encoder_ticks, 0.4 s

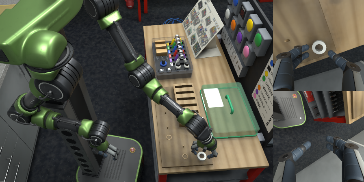R joints 3 -50 138 0 -108 0, 171 -226 957, 35 -2 -94, 94 -4 35, 40, tips 0 -29 145, 12 28 146, -12 28 146. L joints -33 32 51 -15 -47 -155, 617 -106 907, -2 1 -100, 97 -26 -2, 50, tips 0 34 146, 12 -33 147, -12 -33 146. Torso joints 768. Base. Camera 468 -673 2077, -18 60 -78, 98 21 -6
2080,1480,3619,2048,822,2046,40,0,-29,145,12,28,146,-12,28,146,1670,2409,2632,1873,1515,284,50,0,34,146,12,-33,147,-12,-33,146,768,0,0,2048

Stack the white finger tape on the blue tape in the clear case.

2080,1480,3619,2048,822,2046,40,0,-29,145,12,28,146,-12,28,146,1673,2433,2548,1858,1573,304,50,0,34,146,12,-33,147,-12,-32,146,768,0,0,2048
